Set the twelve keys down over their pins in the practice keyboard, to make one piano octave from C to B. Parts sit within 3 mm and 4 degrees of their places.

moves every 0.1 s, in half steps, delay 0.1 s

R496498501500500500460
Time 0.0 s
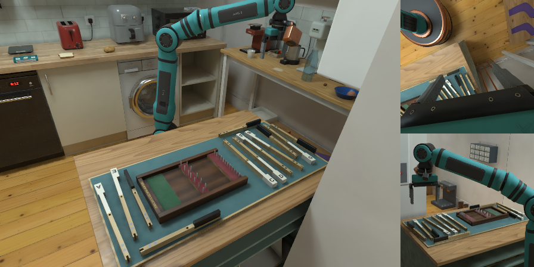C533 R586579544500600500593500536110

R485498492499498498460
R466498476498498499460
R442496456495496497460
R420496438491494496460
R403498424491492496477
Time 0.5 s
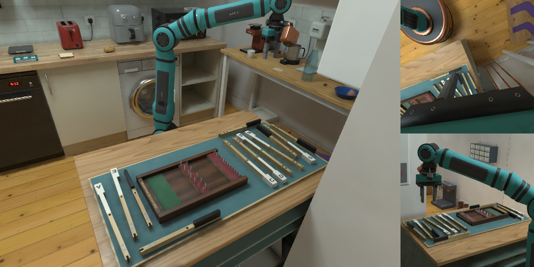C533 R579579538501600498592500538028

R393498418489492497500
R390498415488492495500
R390498413488492495500
R390498413488490495500
R390498413488490495500
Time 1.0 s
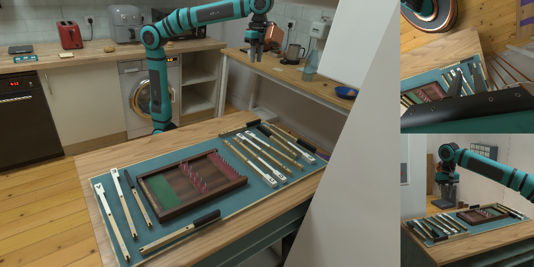C533 R558579520505600491590499544024

R390498413488490495500
R389498411488492495500
R389498411488492495500
R389498411488492495500
R390498413488492495500
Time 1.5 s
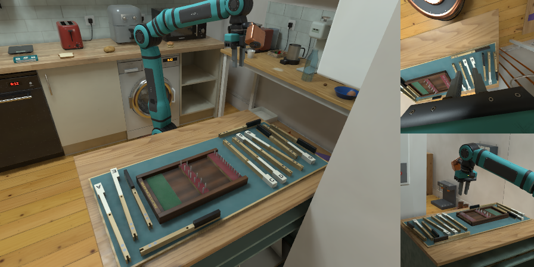C533 R536579501510598485587499550024

R390498413488492495500
R390498413488492495500
R390498413488492495500
R390498413488492495500
R392498412488492495500
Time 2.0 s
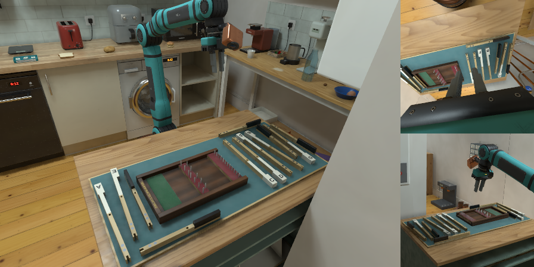C533 R513579483515597479583499555024

R397498417489492497500
R406498425491492496500
R422498437491494496500
R438498449493496498500
R454498463495496497500
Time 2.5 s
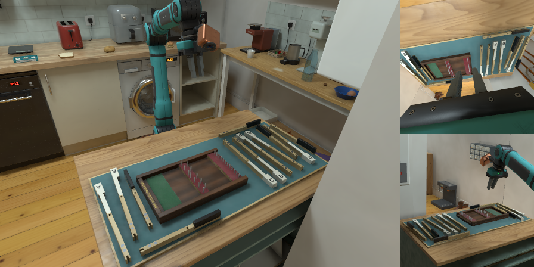C533 R495579467520594474580499560024

R468498476
R480498487
R490498495498500501500
R496498499
hold
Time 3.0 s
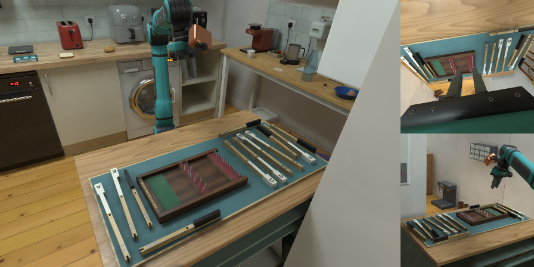C533 R491579464521594473580500561024

hold
hold
hold
R499496504
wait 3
R502500501
R515516496498502499500
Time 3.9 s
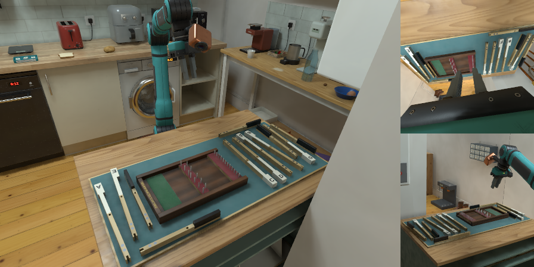C533 R491579464521594473580500560024

R534536488
R558560477495504495500
R577578470493504496500
R588590466490506495500
R594596465490506495500
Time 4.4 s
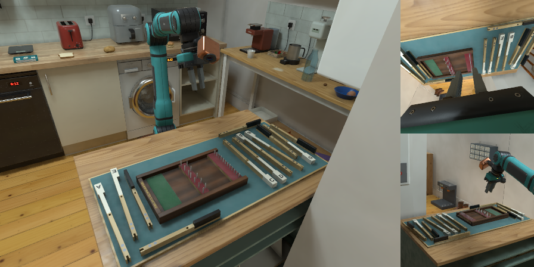C533 R503591459522592469581500558024

R598600464490506493500
R597600462491506492500
R598602464491506492500
R596600464490506493500
R594604465490506493500
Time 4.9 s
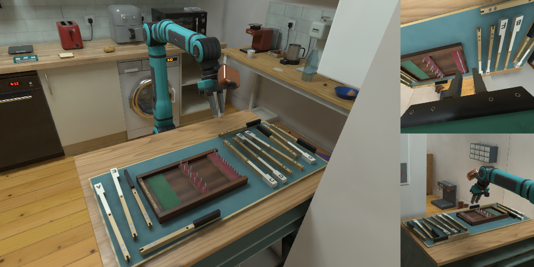C533 R523612451524589462584500554024

R588604466490506493500
R579602469492504494500
R568594474493504496500
R549582482495502495500
R532568489
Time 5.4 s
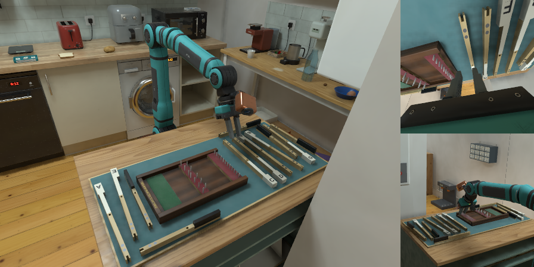C533 R539633445526586456586500551024

R517548495
R510534497
hold
R500506500
hold
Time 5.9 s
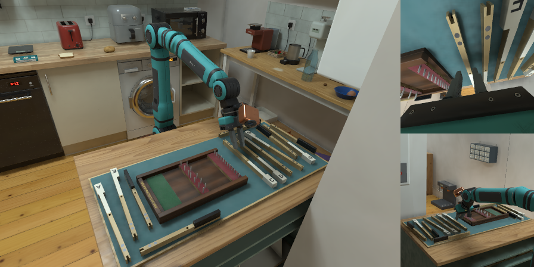C533 R542640444527586456586500552024

hold
R499498502
hold
R499504502
R499516502
R501528502
R501534502498502501500
R501530502
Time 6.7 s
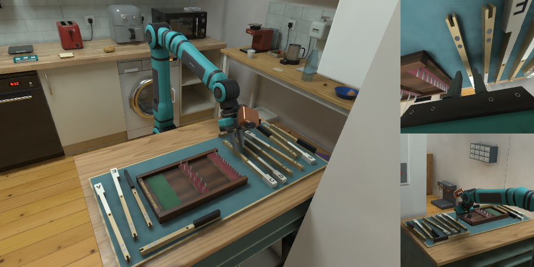C533 R542644444527585456586500551024

R501522502
R500512500500500500500
R498506501
hold
hold
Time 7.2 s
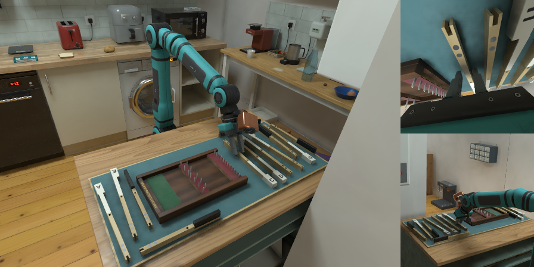C533 R542648444526585455586500551024

hold
R501498502500500500476
hold
hold
hold
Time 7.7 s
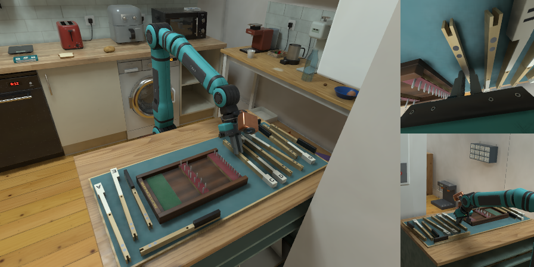C533 R542648444526585455586500551012

R498494501
R498474501
R496448501
R492422500500504500500
R484410496500512500500
R469420488500528500500
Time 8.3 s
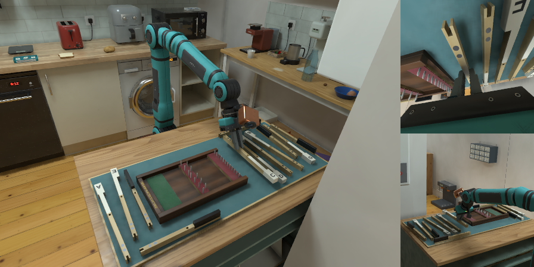C533 R541638444525586455587500549012

R453440480498546501500
R432464472498566501500
R415482466498580501500
R404492463498590501500
R400496462498594501500
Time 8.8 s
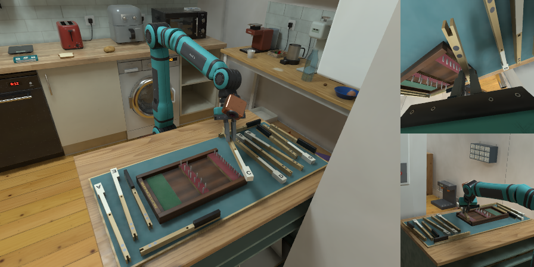C533 R528630438504586448600499506012

R398498465499596502500
R397498467501596502500
R399500468501594502500
R404498471501590502500
R416502476501580502500
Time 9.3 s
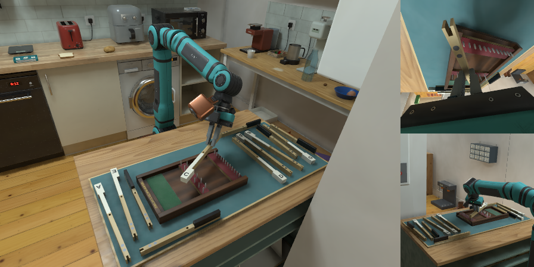C533 R507630431471586457581499442012

R430504481501568502500
R444510485501554502500
R459512489501540502500
R476514495501524502500
R487510499
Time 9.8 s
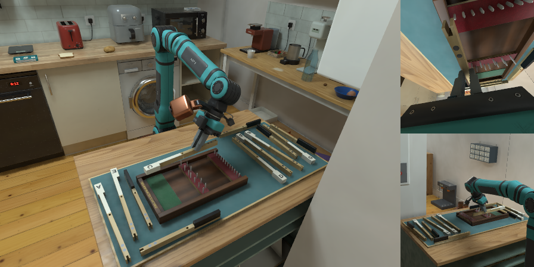C533 R496632427457586472554500416012

R496506501
hold
hold
R499500502
hold
R499498502
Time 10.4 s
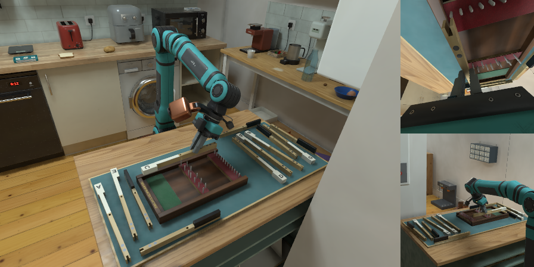C533 R496634427456585472553500415012

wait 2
R501500502
R501502502
R502506501
R501508502
R500512500
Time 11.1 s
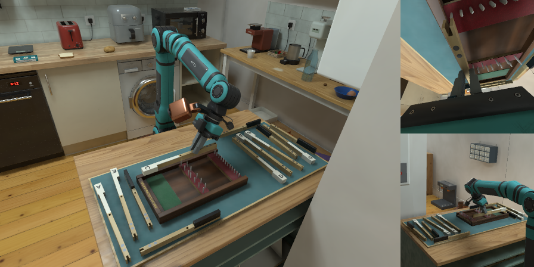C533 R496635427456585472553500415012

R498512501
R498512501
R499512502
R501512502
R501512502
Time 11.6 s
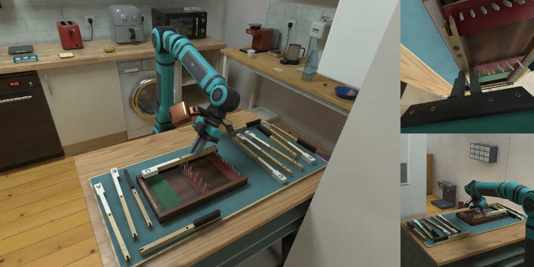C533 R496638427456585472553500415012

R499512502
R499514502
R499512502
R499508502
R499504502
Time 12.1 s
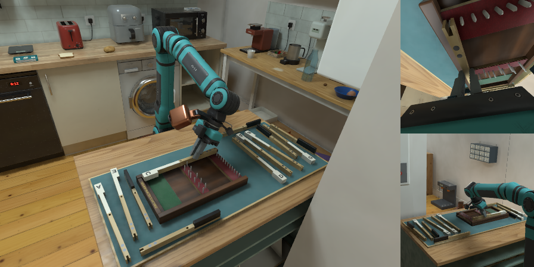C533 R496641427456585472553500415012

hold
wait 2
R499498502500502500510
R499498502500502500508
hold
hold
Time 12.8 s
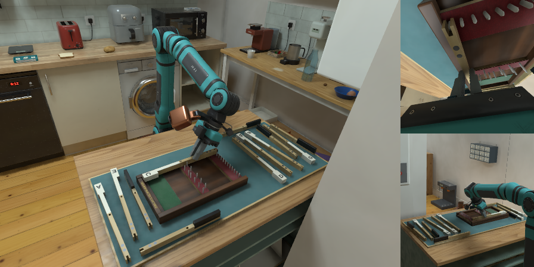C533 R496641427456585472552500415012

hold
hold
R499494502
R501476502500498500500
R502456501500496500500
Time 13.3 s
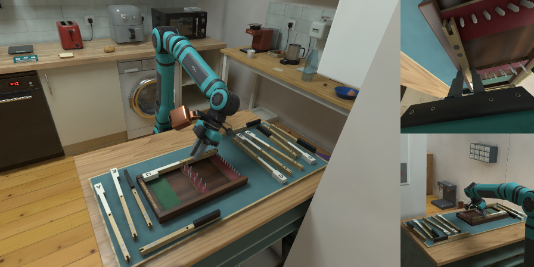C533 R496640427456585473552500415020

R517446508500484500500
R537450514500470500500
R565464525500446500500
R589476535500428500500
R610488541500412500500
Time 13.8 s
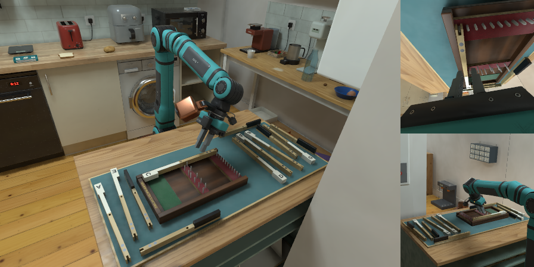C533 R505632430464586463572500431020

R620494547500404500500
R626498549499400498500
R628498553499400498500
R628500553499400496500
R626502553499402496500
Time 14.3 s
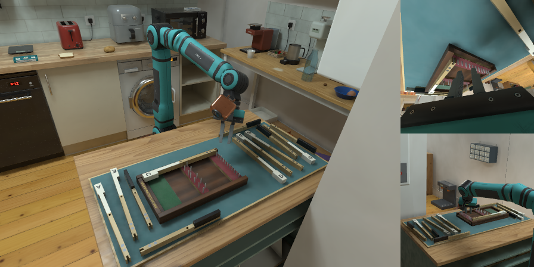C533 R531631440495586449600502494020

R617510552499408496500
R603518547499418496500
R579530538499436496500
R556538528499454496500
R532538518499474498500
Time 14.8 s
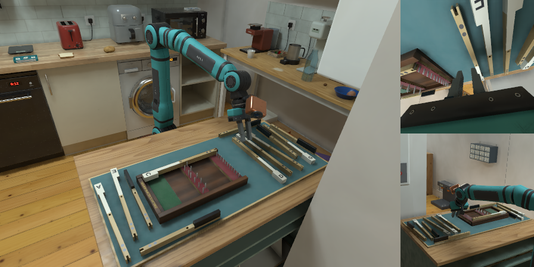C533 R551636449524585453589501546020

R515530508501486498500
R505518505
hold
hold
hold
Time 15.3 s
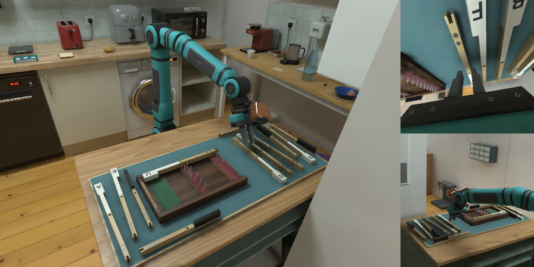C533 R553640450527585455586500552020

R498512501500500500504
R498524501
R498534501
R499532502
R499526502
R499518502
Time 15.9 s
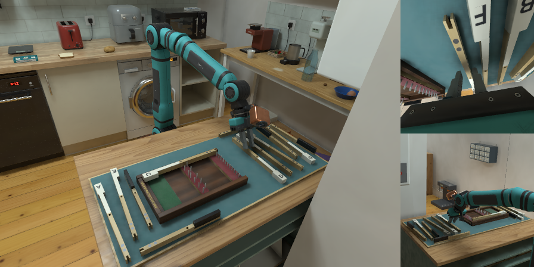C533 R553646450527585456586500552024

R498510501
hold
hold
hold
R499496502500500500476
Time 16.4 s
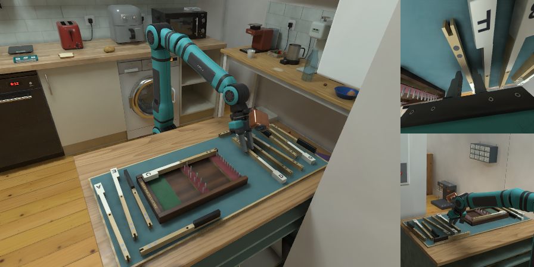C533 R553648450527585456586500552024

hold
hold
hold
R498494501
R498474501
R498448501
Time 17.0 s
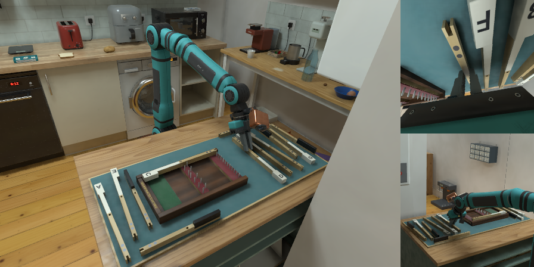C533 R553647450527586456586500552012

R493424498500504500500
R484412494500512500500
R465422481498528501500
R443440468498546501500
R420464452498566501500
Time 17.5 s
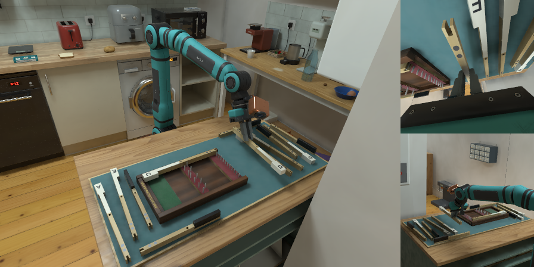C533 R548632448521585452592500540012

R401480443500582500500
R389492438500590500500
R384496437499596502500
R382498438499596502500
R383498440499598502500
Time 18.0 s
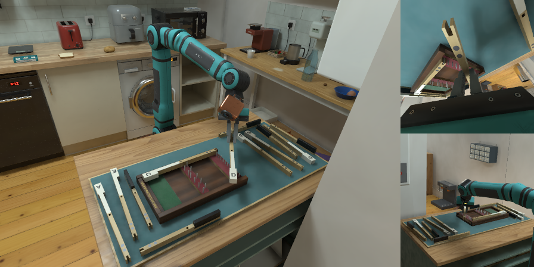C533 R527630435490586449598499479012

R386500443501594502500
R391498446501590502500
R401502453501580504500
R416504462501570504500
R436510473501556502500
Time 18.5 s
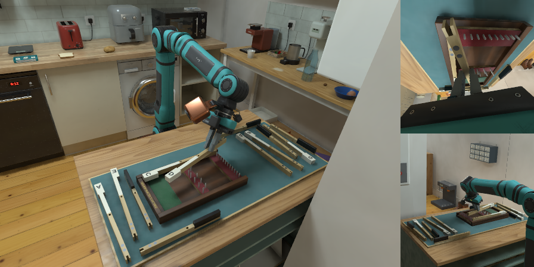C533 R506631424462586465568500426012

R453514480501540502500
R472514489501524502500
R486512496
hold
hold
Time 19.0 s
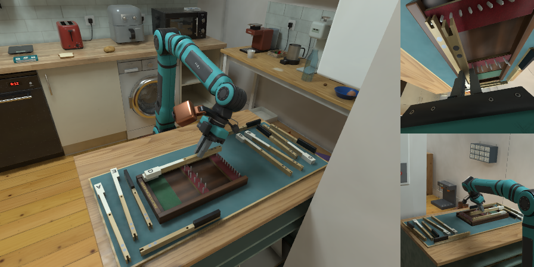C533 R500634421456586473553501415012

hold
R498498501
R498502501
R498504501
R499508502
R499510502
R499512502
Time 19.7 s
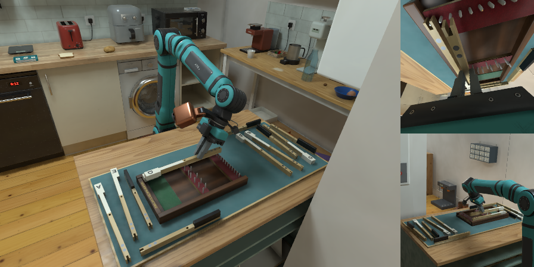C533 R500635421456586473553501415012

R498512501
R498512501
R498512501
R501512502
R501512502
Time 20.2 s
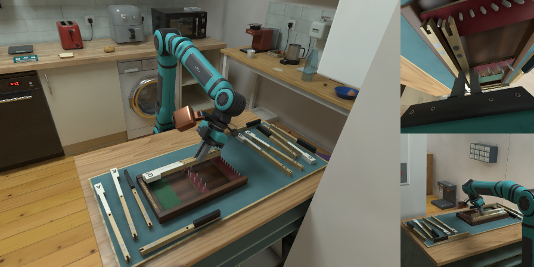C533 R500638421456586473553501415012

R501512502
R499512502
R499510502
R499506502
hold
